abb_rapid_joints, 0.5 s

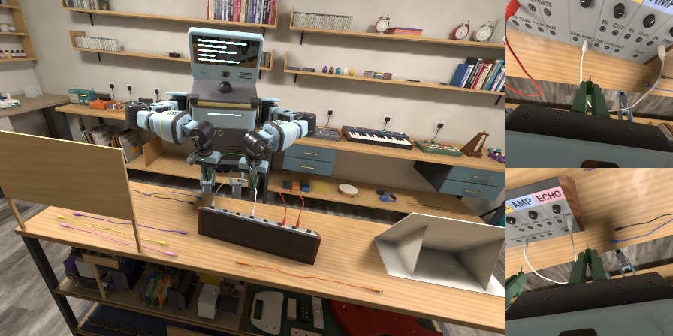R joints 116 22 -95 88 108 -89 -95, 474 -66 213, -16 7 -99, -34 -94 -1, 11. L joints 116 24 -100 83 106 -92 -142, 501 123 193, -16 5 -99, -35 -94 1, 11. Torso joints 475. Base. Camera 1326 -7 719, -87 13 -47, 10 99 8
T_ROB_R: MoveAbsJ [116.0,21.7,-95.1,87.8,108.1,-88.8,-94.6], vmax, fine, tool0;
T_ROB_R: g_MoveTo 11.0;
T_ROB_L: MoveAbsJ [116.2,23.7,-99.7,83.5,105.5,-92.3,-141.8], vmax, fine, tool0;
T_ROB_L: g_MoveTo 10.9;
Set_torso [475.2];
Set_base [0.0,0.0,0.0];

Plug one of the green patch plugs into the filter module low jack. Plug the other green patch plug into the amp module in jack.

T_ROB_R: MoveAbsJ [115.9,22.8,-95.2,88.6,107.9,-88.7,-94.4], vmax, fine, tool0;
T_ROB_R: g_MoveTo 0.1;
T_ROB_L: MoveAbsJ [109.5,18.9,-103.2,76.0,101.6,-86.4,-145.7], vmax, fine, tool0;
T_ROB_L: g_MoveTo 0.0;
